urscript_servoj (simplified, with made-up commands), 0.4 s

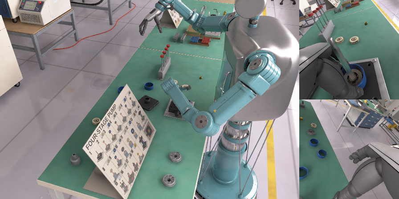R joints 51 54 -8 96 73 -94 0, 509 -383 1109, -4 13 -99, 94 34 0, 96, tips 15 -12 123, 21 106 124, 4 106 125. L joints 46 19 -63 96 75 -70 -16, 335 -37 865, -37 -5 -93, -14 99 0, 33, tips 15 -13 124, 15 -79 125, 6 -45 63. Torso joints 337. Base. Camera 457 1137 1783, 3 -79 -62, -100 -4 0
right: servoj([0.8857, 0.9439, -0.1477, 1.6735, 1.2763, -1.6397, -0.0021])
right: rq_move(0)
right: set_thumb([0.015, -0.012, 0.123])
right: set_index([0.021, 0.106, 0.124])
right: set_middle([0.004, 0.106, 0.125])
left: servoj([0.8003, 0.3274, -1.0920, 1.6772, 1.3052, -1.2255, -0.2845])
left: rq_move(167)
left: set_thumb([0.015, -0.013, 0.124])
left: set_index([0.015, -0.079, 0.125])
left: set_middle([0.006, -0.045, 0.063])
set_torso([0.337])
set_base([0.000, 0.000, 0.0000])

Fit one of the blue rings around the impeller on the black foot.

left: servoj([0.7946, 0.3223, -1.0957, 1.6605, 1.3025, -1.2170, -0.2982])
left: rq_move(206)
left: set_thumb([0.015, -0.030, 0.122])
left: set_index([0.016, -0.062, 0.123])
left: set_middle([0.006, -0.044, 0.064])
set_base([0.000, 0.000, 0.0001])
